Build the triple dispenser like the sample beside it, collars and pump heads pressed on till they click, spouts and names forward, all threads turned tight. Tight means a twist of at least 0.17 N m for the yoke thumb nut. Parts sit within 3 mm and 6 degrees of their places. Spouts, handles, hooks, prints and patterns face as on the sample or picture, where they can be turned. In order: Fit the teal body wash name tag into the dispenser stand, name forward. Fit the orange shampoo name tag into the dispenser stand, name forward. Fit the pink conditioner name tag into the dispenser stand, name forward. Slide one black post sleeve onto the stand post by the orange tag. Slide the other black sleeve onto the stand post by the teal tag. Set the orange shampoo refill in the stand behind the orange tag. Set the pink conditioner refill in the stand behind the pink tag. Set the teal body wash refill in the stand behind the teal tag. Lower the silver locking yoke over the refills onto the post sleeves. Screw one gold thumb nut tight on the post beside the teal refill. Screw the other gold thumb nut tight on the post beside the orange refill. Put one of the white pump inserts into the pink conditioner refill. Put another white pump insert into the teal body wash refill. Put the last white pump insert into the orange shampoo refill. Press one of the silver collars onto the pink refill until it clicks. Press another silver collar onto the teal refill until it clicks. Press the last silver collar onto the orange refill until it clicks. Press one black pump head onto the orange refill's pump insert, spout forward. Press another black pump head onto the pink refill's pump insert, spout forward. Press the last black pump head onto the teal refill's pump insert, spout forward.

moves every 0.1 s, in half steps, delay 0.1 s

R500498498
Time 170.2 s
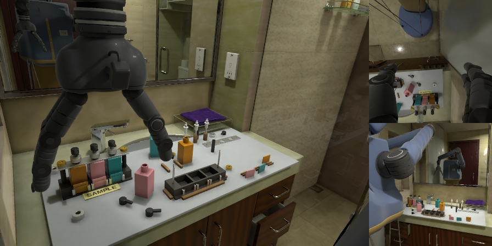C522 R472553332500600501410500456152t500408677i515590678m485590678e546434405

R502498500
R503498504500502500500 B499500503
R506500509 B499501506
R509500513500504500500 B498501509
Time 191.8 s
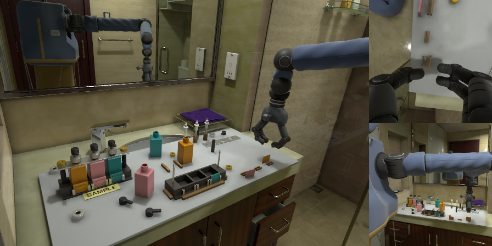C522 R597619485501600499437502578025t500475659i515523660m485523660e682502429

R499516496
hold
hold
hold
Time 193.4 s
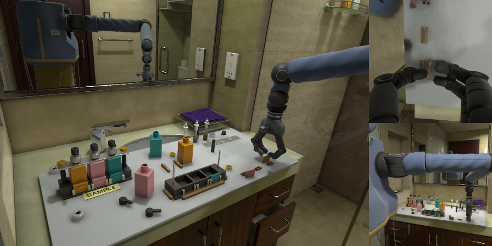C522 R597631485501600500441501581011t500482659i515516660m485516660e680503430

R499508496t500503500i500495500m500495500
R500498498t500504500i500495500m500495500
Rt500504500i500495500m500495500
Rt500504500i500495500m500495500
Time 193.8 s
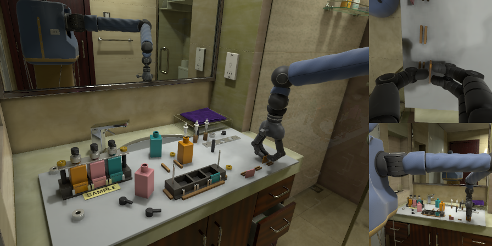C522 R597632485501600500441500581002t500486659i515510660m485510660e680504430

R500492498t500501499i500499499m500499499
R500478498500498500500t500503497i500497498m500497498
R497460496500494500500t500506495i500495496m500496496
R490442490500482500500m500495497
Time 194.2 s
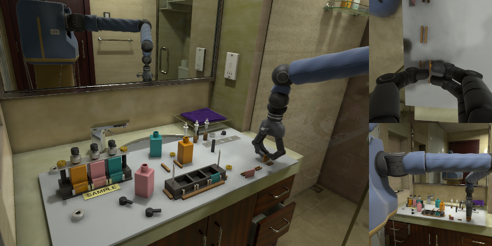C522 R597628485500600500440500580000t500487658i515509660m485509660e681503429

R477432478500468500500t500507496i500494497m500494497
R447436462500454502500
R421444444500440502500t500506497e478478515
R409454433500430502500
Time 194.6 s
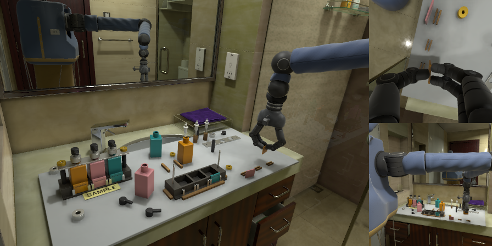C522 R587616478499600501418499557000t500487658i515509660m485509659e680500430

R405460432501426504500
R407464431501422504500
R413466434503422504500e456478523
R413466434503422504500e454474524
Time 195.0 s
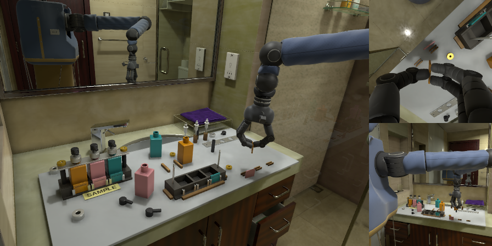C522 R568609464497600501400497504000t500487658i515509660m485509659e671496435

R416468437503422504500e454480524
R418470439505420503500e449478522
R421470441505422505500
R421468441505422505500
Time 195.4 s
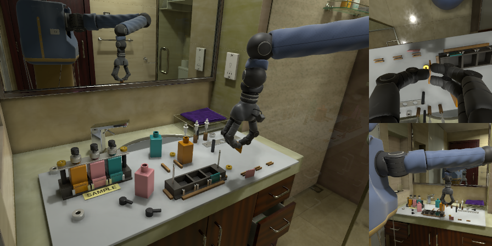C522 R551603452494600502414495449000t500487658i515509660m485509659e660490440

R421468441505422503500
R420470439507424503500e439476521
R418470437507422505500e434470517
R416468435507422505500
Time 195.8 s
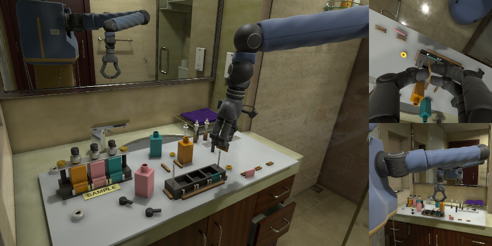C522 R534597439490600502456497410000t500487658i515509660m485509659e646484444

R416474437509424502500
R416494435509424502500
R418520439509426504500e415494515
R438558453509432504500
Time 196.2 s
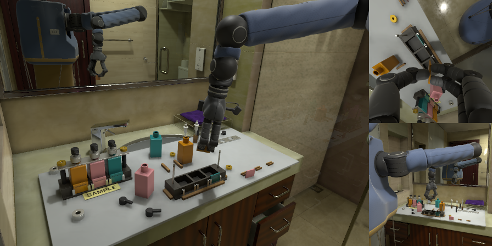C522 R516596426488599502510503401000t500487658i515509660m485509659e627480448

R459586469509436504500
R482598483509444502500
R497592495507454503500e487550509
R502566498505470503500e503536505
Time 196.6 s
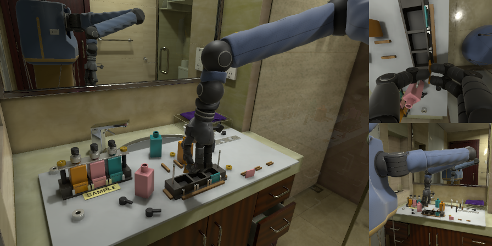C522 R510615422486599502550508414000t500487658i515509660m485509659e617488450

R502540498503482504500e507524503
R502518498
R502502498502498502500
hold
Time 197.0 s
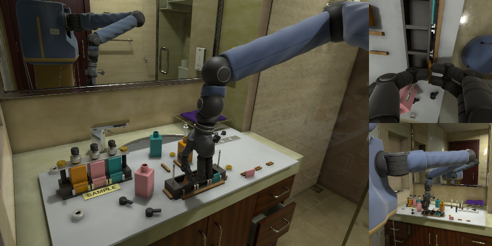C522 R511621422485599502557510418000t500487658i515509660m485509659e617491450

hold
hold
hold
R500498498
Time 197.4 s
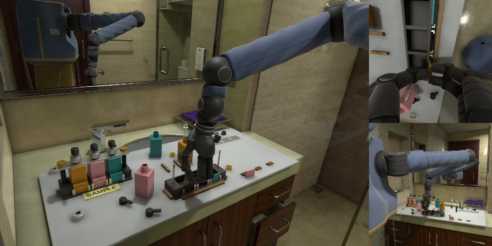C522 R511621422485599502556511418000t500487658i515509660m485509659e617491450

R502498498
hold
hold
hold
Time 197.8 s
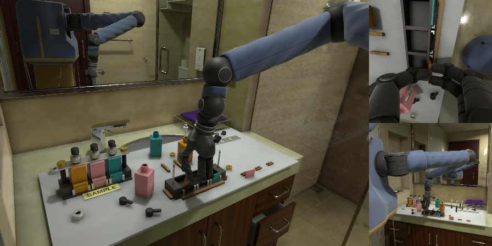C522 R511621422485599502556511418000t500487658i515509660m485509659e617491450

R500502498502502502500
R502508498505504503500
R502512498
R500512498502502502500
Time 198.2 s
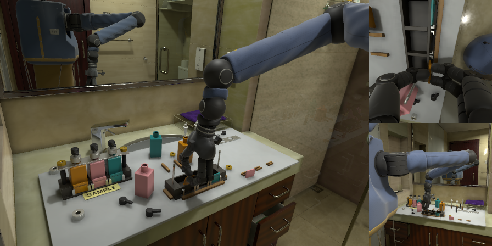C522 R511623423483598505555513417000t500487658i515509660m485509659e618493451

R498508500
R498504502
R498500502
R498500500
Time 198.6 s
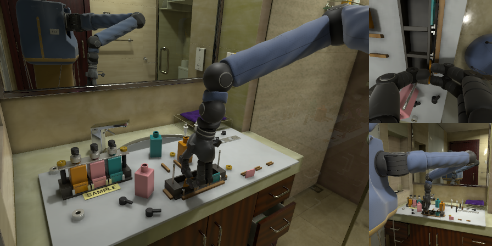C522 R511625423483598505554513417000t500487658i515509660m485509659e618494451

R498502498
R498504498
R502504500
hold
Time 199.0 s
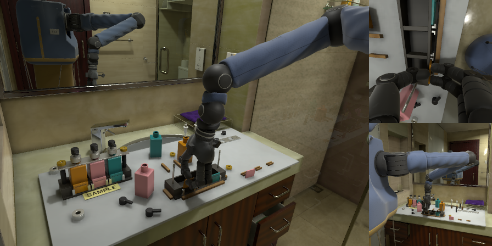C522 R510626424483598505554513417000t500487658i515509660m485509659e617495451

R502498500502500498500
R500498498505500493500
R497500496506500491500
R497500495506500491500
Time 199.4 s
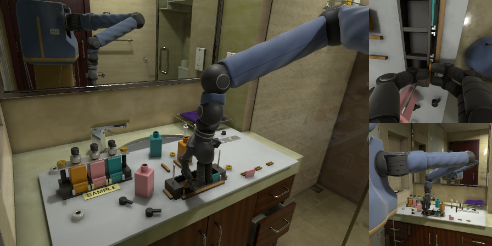C522 R511626424487599507555513418000t500487658i515509660m485509659e613494451

R497500496506500491500
R497500496507500493500
R499502496505500495500
R499500496503500495500
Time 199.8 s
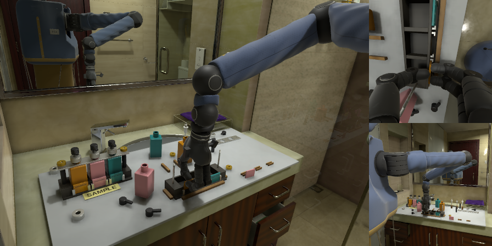C522 R510627424492599511556514418000t500487658i515509660m485509659e606493451

hold
hold
R499498496
hold
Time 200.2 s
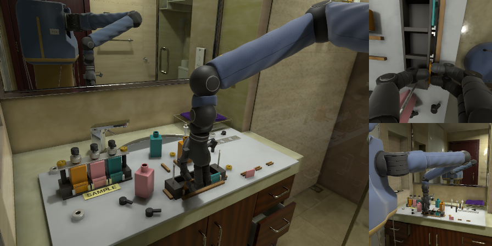C522 R510627424493599512556513418000t500487658i515509660m485509659e604492451

hold
hold
R500500498498500498500
R498504498493500495500
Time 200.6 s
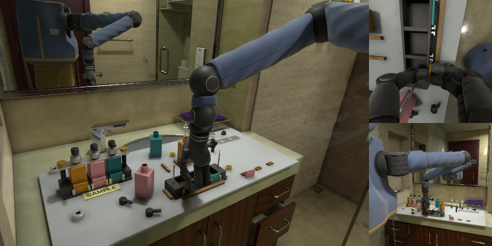C522 R510627423494599511556513418000t500487658i515509660m485509659e604493451

R498506498493500493500
R498504498493500495500e492500500
hold
hold
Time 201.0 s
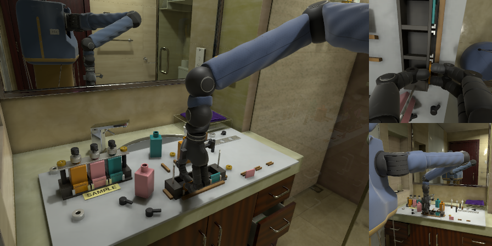C522 R510629424497600506556507418000t500487658i515509660m485509659e602492451

R502496498
hold
R500498498t500505498i500496498m500496498
Rt500502499i500498499m500499499
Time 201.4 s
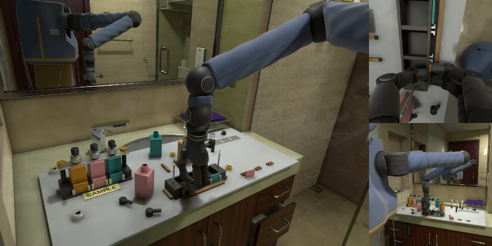C522 R510629424497600506556507418000t500487658i515509660m485509659e602492451

Rt500499500i500501500m500501500
Rt500498500i500502500m500502500
Rt500497500i500503500m500503500
Rt500497500i500503500m500503500
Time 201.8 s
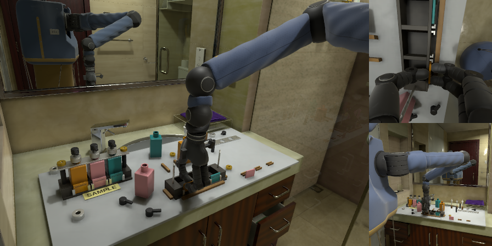C522 R510629424497600506556507418004t500485659i515511660m485511660e602492451

hold
Rt500499500i500503500m500503500
hold
Ri500502500
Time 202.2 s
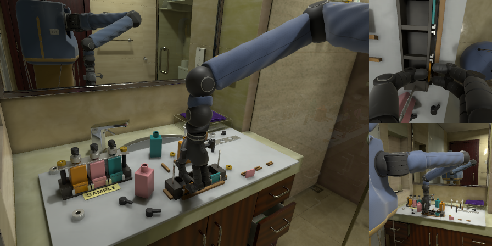C522 R510629424497600506556507418009t500483658i515514660m485514660e602492451

hold
hold
hold
hold
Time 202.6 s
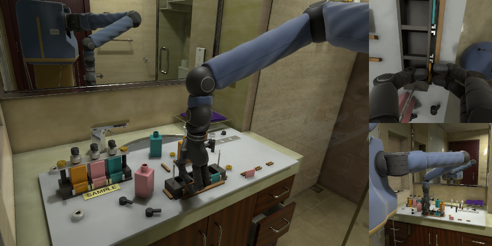C522 R510629424497600506556507418010t500483659i515515660m485515660e602492451

R500478498t500493500i500508500m500508500
R502456498
R504426497500502498500
R511412502498504498500e527454492
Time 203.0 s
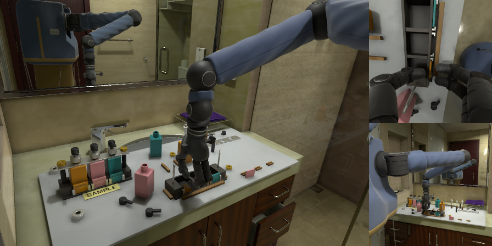C522 R511621424497600506556507417023t500476659i515522660m485522660e605488451

R536420517
R568440531498504498500
R594466542
R606484550497504496500e619506484
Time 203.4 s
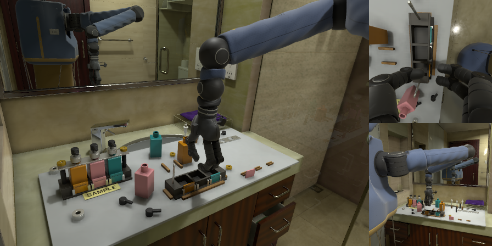C522 R523608430497600505554505416025t500476658i515523660m485523660e623483449

R610496551497504496500e622512479
R608500550497506496500e615518475
R610502551497506496500e618524470
R610506551e616530466
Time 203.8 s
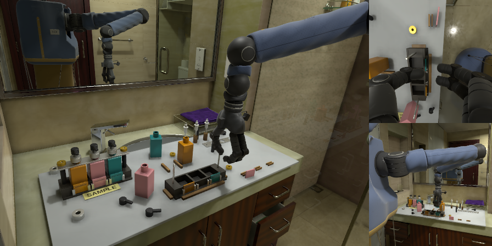C522 R546608441499600502551502414025t500476658i515523660m485523660e648486443

R606510550500504498500e605532464
R604520548499504496500e593532465
R585538538499504496500e564530473
R561554529
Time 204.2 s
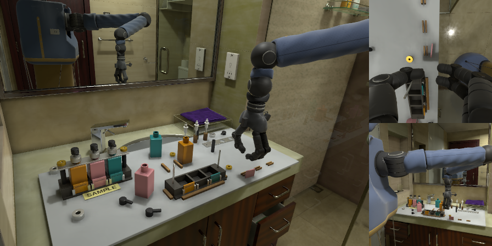C522 R567613452500600500549500413025t500476658i515523660m485523660e668492436

R531550514500502498500
R509534502
R500516498
hold
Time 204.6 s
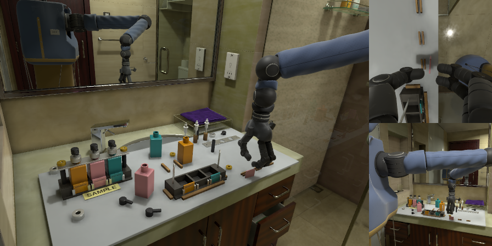C522 R572622454501600499548499412025t500476659i515523660m485523660e669495436

hold
hold
R499510496t500506500i500496500m500496500
R497526496502502500500i500495500m500495500
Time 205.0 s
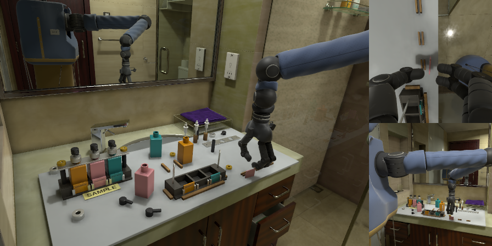C522 R572623454501600500548499412023t500477659i515522660m485522660e669496436

R498536498i500495500e499528504
R500536498t500503500i500495500m500495500
R501530496t500502500i500495500m500495500
R499520496t500503500i500495500m500495500
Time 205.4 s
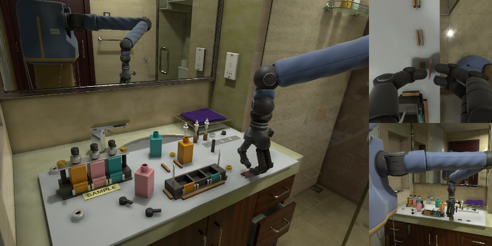C522 R571631454501600500547500412011t500482659i515516660m485516660e667500437

Rt500503500i500495500m500495500
Rt500504500i500495500m500495500
R500496498t500504500i500495500m500495500
Rt500504500i500495500m500495500
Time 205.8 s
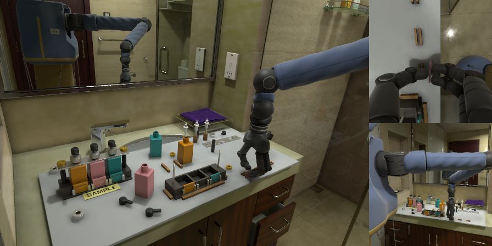C522 R571632454501600500547500412002t500486659i515511660m485511660e667500437

R500494498t500500499i500499499m500499499
R500480498500504500500t500503497i500498498m500498498
R499462496500512500500t500506496i500496497m500496497
R490446492502536502500t500506496i500495497
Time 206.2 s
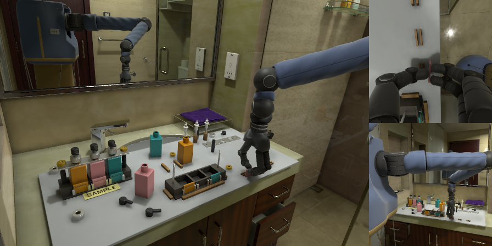C522 R571628454501600500544500410000t500487658i515510660m485510659e668500437

R481442487504562499500t500506497m500495498
R466456482504576499500t500506497i500494498e476488511
R452472477504580501500e461484518
R450484473504582501500
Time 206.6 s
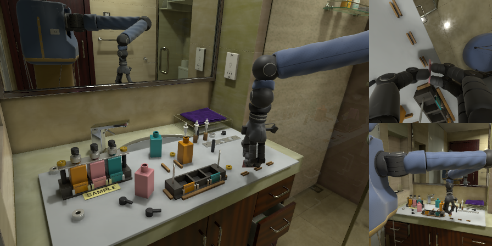C522 R565620451501600504495504400000t500487658i515509660m485509660e664497438

R450488475504582501500
R454494475504582501500
R452492477505582503500e451496518
R456494476505582505500e452494516
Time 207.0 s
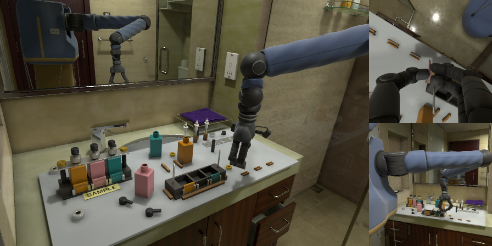C522 R555618446503600506439507421000t500487658i515509660m485509660e653496443

R456494476505580505500e454498515
R454492477505580505500e452500516
R456496476506582507500e452502514
R455496479507582507500
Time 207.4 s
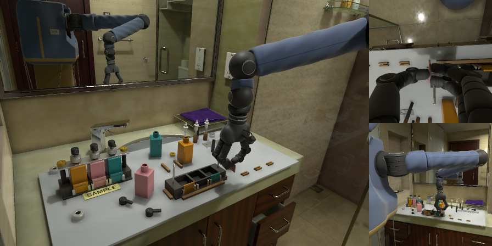C522 R546618442503600509405506469000t500487658i515509660m485509660e642495446

R454494477507580507500
R454496475506582509500
R452496475506582509500e445502511
R450498475508582509500e433500512
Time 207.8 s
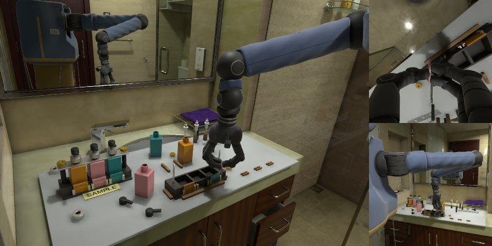C522 R536618438504599512404500527000t500487658i515509660m485509660e630495449

R446498474508580509500e429498510
R445502472508574511500e426480507
R450504473506564509500e434480505
R465508480504548507500e456496503
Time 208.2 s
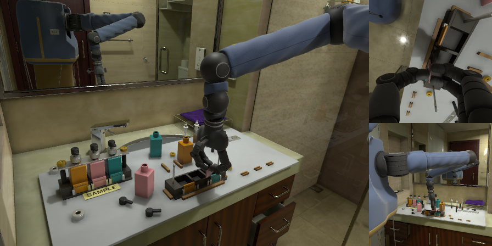C522 R525618433505599516431492572000t500487658i515509660m485509660e614492451

R483512487503530505500
R495508495503514504500
hold
hold
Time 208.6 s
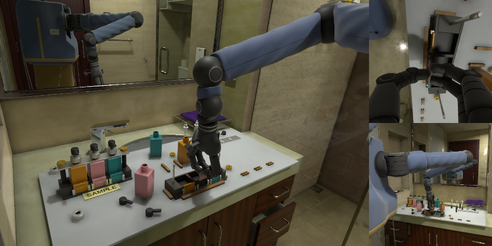C522 R522620432505599516443489581000t500487658i515509660m485509660e610493451

hold
R500504498497502496500
R500510500493502495500
R498512498495502497500
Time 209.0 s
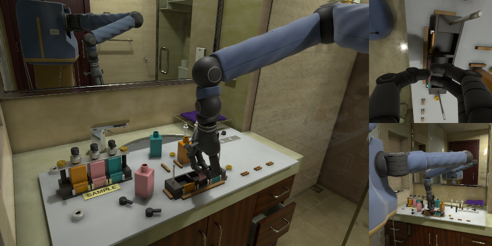C522 R522622432507599514443492582000t500487658i515509660m485509660e609493451

R500510498
R500506500
R498502502
R496500501
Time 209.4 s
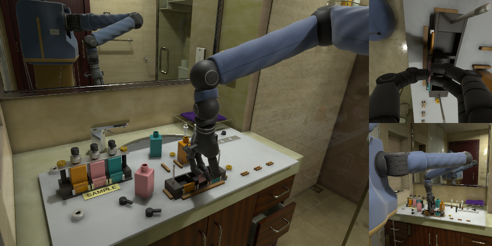C522 R522624432507599514443493582000t500487658i515509660m485509660e609495451

R496500501
R498502498
R500506498
R499504496
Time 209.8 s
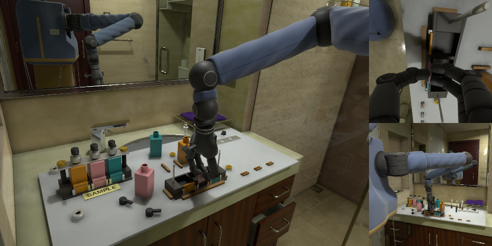C522 R522625433507599513443493582000t500487658i515509660m485509660e608495451

R497500495
R497498495499500504500i500494496m500494497
R499498496497500507500
R502500500495500507500
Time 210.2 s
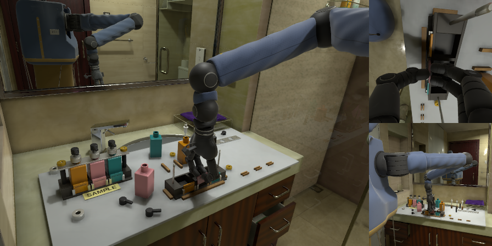C522 R521626432505599513444492582000t500487658i515509660m485509659e610496451

R502500500494500509500
R502500500494500509500
R502500500494500509500
R502500498495500507500
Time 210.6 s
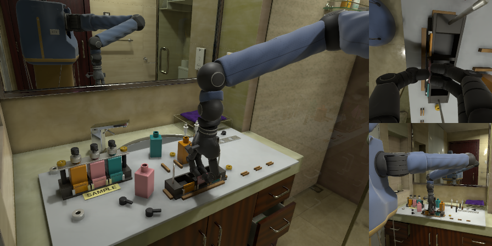C522 R522626433499600508444493582000t500487658i515508660m485509659e618498451

R502500498497500505500
R502500498
hold
R499498496
